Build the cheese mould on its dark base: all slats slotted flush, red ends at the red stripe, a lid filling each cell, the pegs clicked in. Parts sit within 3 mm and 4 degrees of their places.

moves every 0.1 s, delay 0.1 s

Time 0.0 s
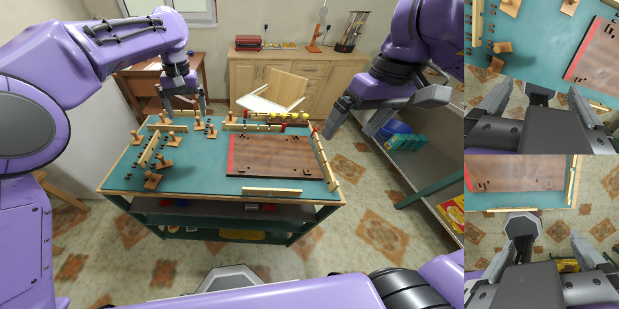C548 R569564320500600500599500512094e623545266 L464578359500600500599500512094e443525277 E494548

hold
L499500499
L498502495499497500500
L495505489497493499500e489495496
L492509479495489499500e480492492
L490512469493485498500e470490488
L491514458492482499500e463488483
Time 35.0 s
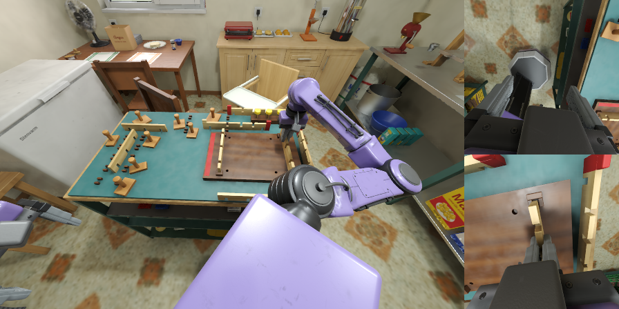C551 R557623365500600500600500498009e604592300 L422583256500600500514500599094e418518172 E448552

R501509502
R503507501
R503503499
R502502497
R499502497
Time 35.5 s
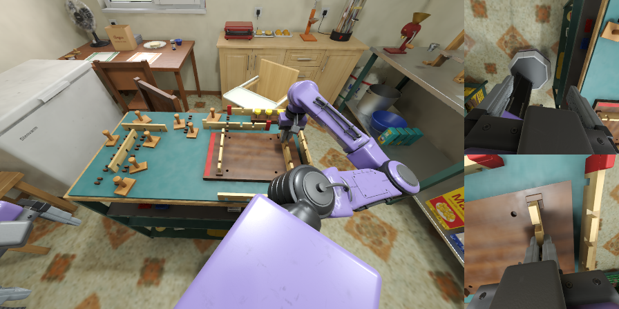C551 R557625366500600500600500497009e604593300 L422583256500600500514500599094e418518173 E448552

R497502498
R498501500
R499501501
hold
R501500501
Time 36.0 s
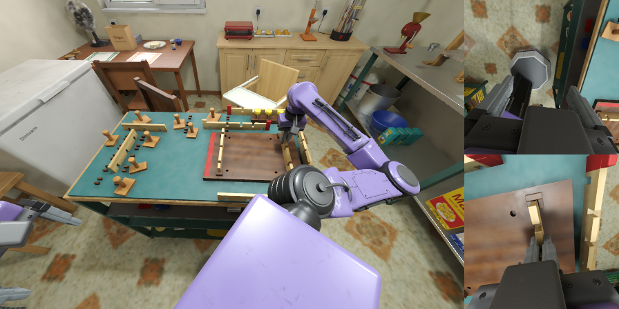C551 R557626365500600500600500497009e603594299 L422583256500600500514500599094e418518173 E448552

hold
hold
hold
hold
R500502500
R500505500
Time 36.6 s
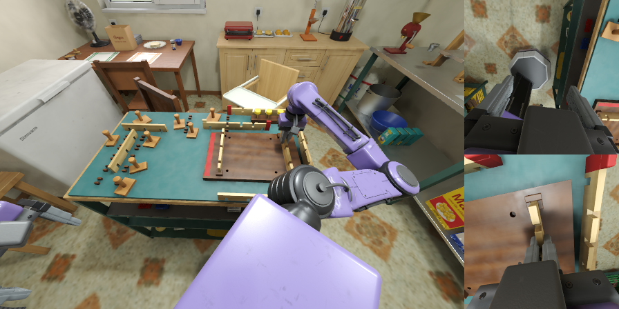C551 R557626366500600500600500497009e603594299 L422583256500600500514500599094e418518173 E448552

R500507500
R500508500500500500512
R500506500
R500504500
hold
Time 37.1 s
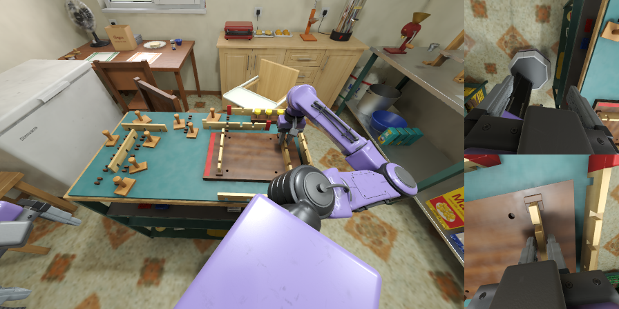C551 R557629366500600500600500497021e603595299 L422583256500600500514500599094e418518173 E448552

hold
hold
R500483501500499500500
R500467505500497500505e502482511
R499458517500488500500
R498460531500477500500
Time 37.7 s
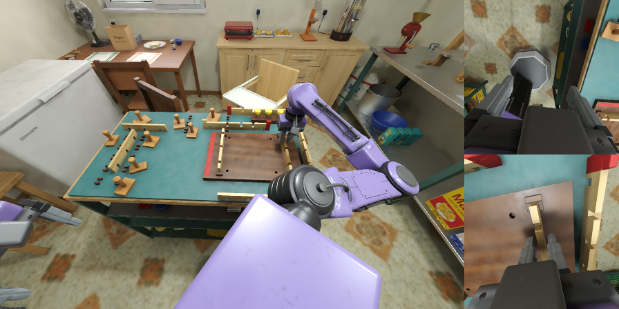C551 R557625366500600500600500498026e603593300 L422583256500600500514500599094e418518172 E448552

R498470546500467500500
R498480555500461500500e482489548
R498489560500458500500
R498495561500457500500
R498498562501456500500
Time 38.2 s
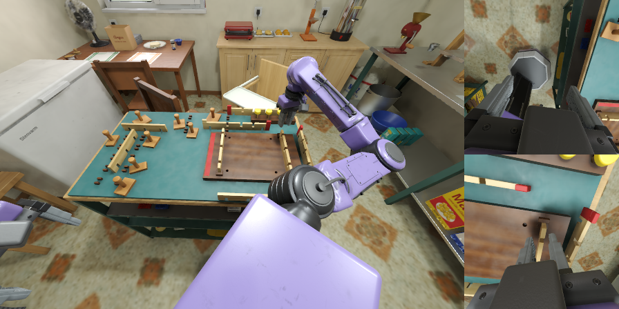C551 R556614384499600499591501542026e596587319 L422583256500600500514500599094e418518172 E448552

R498501562501456500500
R498503562501456500500
R498505562501456500500
R499506562502455500500
R499507561502456500500
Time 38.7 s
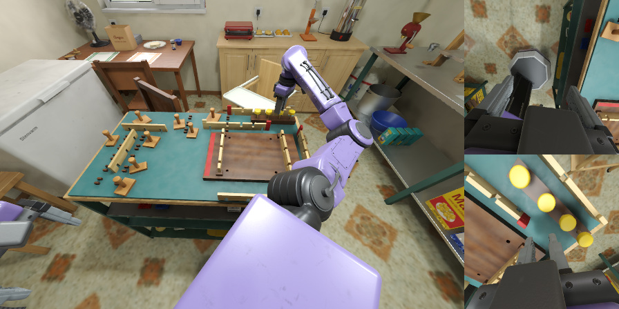C551 R555615408499600498553502585026e583583336 L422583256500600500514500599094e418518172 E448552

R500507558502458500500
R500506553502463499500
R501504538503474499500
R501502523503485499500
hold
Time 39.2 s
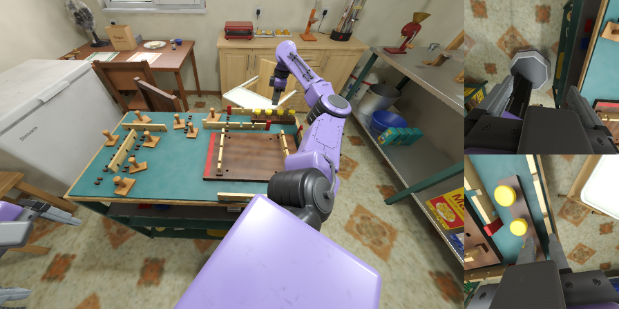C551 R554617427499600498507502600026e569571346 L422583256500600500514500599094e418518172 E448552

hold
hold
hold
R500519500
R500537499
